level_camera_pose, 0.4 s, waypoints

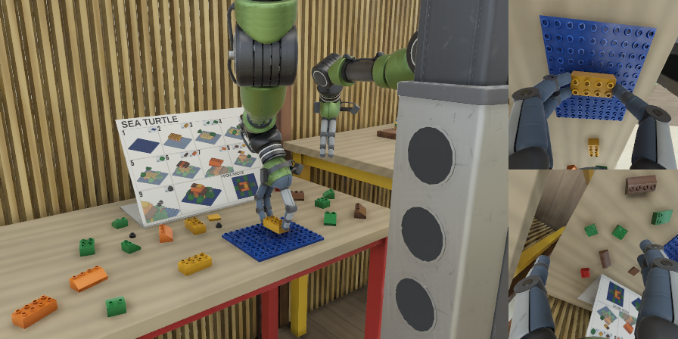R 219 276 1228, 0 100 0, -24 0 -97, 126, tips 0 -75 146, 12 74 147, -12 74 147. L 48 391 946, 0 100 0, 57 0 -82, 57, tips 0 36 144, 12 -38 146, -12 -38 146. Base. Camera 438, 0 27 96, 100 1 0
R555569557500600500476500403126t500500500i500500500m500500500 L512598487500600500557500418057t500500500i500500500m500500500 B500500500

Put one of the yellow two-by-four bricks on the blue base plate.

L513600486501600501557501418042t500465487i500532492m500532492
